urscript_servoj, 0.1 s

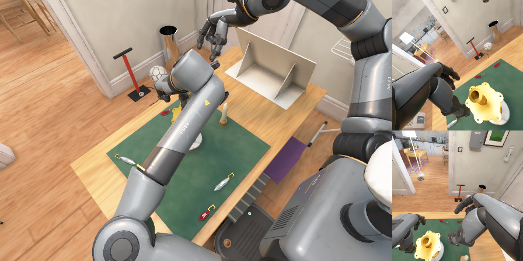R joints 121 80 -85 88 -76 75 -111, 573 -135 421, 12 47 -88, 93 -37 -8, 33, tips 17 13 123, 27 80 125, 6 44 75, -13 40 67. L joints 98 50 -64 105 73 -92 76, 589 5 298, 1 0 -100, -100 -2 -1, 60, tips 16 -4 124, 28 -91 126, 6 -69 118, -13 -41 66. Torso joints 583. Camera 240 243 762, 39 -37 -84, -72 -70 -3
servoj([2.1179, 1.3936, -1.4794, 1.5377, -1.3220, 1.3066, -1.9293]) # right
rq_move(168) # right
set_thumb([0.017, 0.013, 0.123]) # right
set_index([0.027, 0.080, 0.125]) # right
set_middle([0.006, 0.044, 0.075]) # right
set_ring([-0.013, 0.040, 0.067]) # right
servoj([1.7191, 0.8657, -1.1228, 1.8286, 1.2737, -1.6052, 1.3333]) # left
rq_move(96) # left
set_thumb([0.016, -0.004, 0.124]) # left
set_index([0.028, -0.091, 0.126]) # left
set_middle([0.006, -0.069, 0.118]) # left
set_ring([-0.013, -0.041, 0.066]) # left
set_torso([0.583])

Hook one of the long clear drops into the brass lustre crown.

set_thumb([0.017, 0.012, 0.123]) # right
set_index([0.026, 0.080, 0.125]) # right
set_middle([0.006, 0.044, 0.074]) # right
set_ring([-0.013, 0.040, 0.066]) # right
rq_move(70) # left
set_thumb([0.017, 0.013, 0.122]) # left
set_index([0.030, -0.105, 0.124]) # left
set_middle([0.006, -0.043, 0.079]) # left
set_ring([-0.013, -0.040, 0.066]) # left
